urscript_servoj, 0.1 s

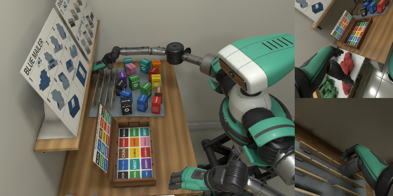R joints 98 53 -92 40 97 -41 -7, 707 -538 84, 13 -1 -99, 98 -14 13, 15, tips 15 32 124, 23 61 125, 6 62 125, -10 40 66, -21 39 60. L joints 97 102 -59 130 115 -73 -9, 375 299 247, 0 -1 -100, -77 64 -1, 96, tips 15 12 123, 21 -106 124, 4 -106 125, -13 -107 122, -28 -104 102. Torso joints 191. Base. Camera 571 683 1026, -10 -73 -68, -99 14 -1
servoj([1.7020, 0.9177, -1.6082, 0.6980, 1.7014, -0.7163, -0.1205]) # right
rq_move(216) # right
set_thumb([0.015, 0.032, 0.124]) # right
set_index([0.023, 0.061, 0.125]) # right
set_middle([0.006, 0.062, 0.125]) # right
set_ring([-0.010, 0.040, 0.066]) # right
set_little([-0.021, 0.039, 0.060]) # right
servoj([1.6937, 1.7867, -1.0320, 2.2632, 2.0017, -1.2748, -0.1573]) # left
rq_move(0) # left
set_thumb([0.015, 0.012, 0.123]) # left
set_index([0.021, -0.106, 0.124]) # left
set_middle([0.004, -0.106, 0.125]) # left
set_ring([-0.013, -0.107, 0.122]) # left
set_little([-0.028, -0.104, 0.102]) # left
set_torso([0.191])
set_base([0.000, 0.000, 0.0000])

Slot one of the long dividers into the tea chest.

servoj([1.6863, 0.8774, -1.5911, 0.6318, 1.7224, -0.7167, -0.1604]) # right
rq_move(215) # right
set_index([0.023, 0.062, 0.126]) # right
set_ring([-0.010, 0.041, 0.066]) # right
set_little([-0.021, 0.039, 0.059]) # right
set_base([0.000, 0.000, 0.0001])
